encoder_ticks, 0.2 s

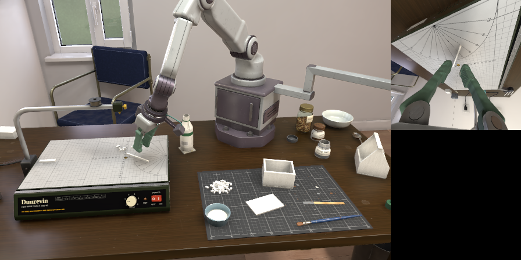R joints 2 50 101 132 -35 -56, 446 -106 878, 5 -43 -90, 100 9 1, 19. Camera 965 474 1330, -71 -52 -47, -59 81 0
2068,2615,3197,3553,1650,1413,19

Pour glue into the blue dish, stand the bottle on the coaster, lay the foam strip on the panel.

2078,2656,3183,3528,1673,1437,19
